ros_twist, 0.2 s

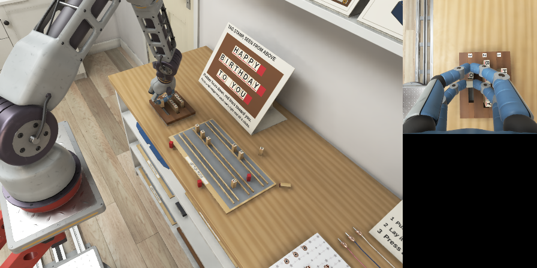R 669 346 70, 0 44 -90, 100 0 0, 0, tips 18 -4 145, 18 6 146, -18 11 146, -18 -13 146. Base. Camera 294 -554 834, 38 59 -72, 85 -53 1

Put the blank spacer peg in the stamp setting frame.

twist: {linear: {x: 0.007, y: 0.010, z: -0.006}, angular: {x: 0.00, y: 0.00, z: -0.05}}
gripper: {position: 0.000}
thumb: {thumb_x: 0.000, thumb_y: 0.000, thumb_z: 0.000}
index: {index_x: 0.000, index_y: 0.000, index_z: 0.000}
middle: {middle_x: 0.000, middle_y: 0.000, middle_z: 0.000}
ring: {ring_x: 0.000, ring_y: 0.000, ring_z: 0.000}
cmd_vel: {linear: {x: 0.000, y: 0.000}, angular: {z: 0.00}}
